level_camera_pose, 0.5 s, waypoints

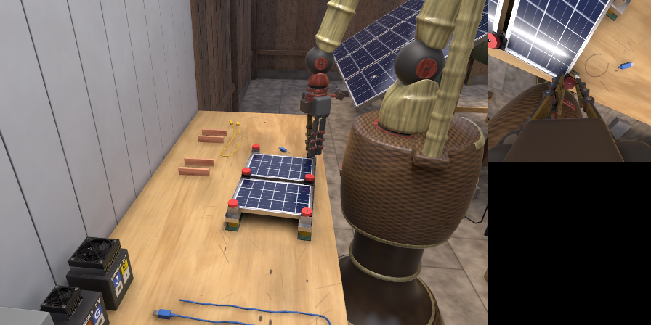R 219 498 1028, 1 100 0, -36 0 93, 24. Base. Camera 584, 0 47 88, 100 1 0
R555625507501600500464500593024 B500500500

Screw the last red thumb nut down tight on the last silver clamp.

R554625507500600500573500568014
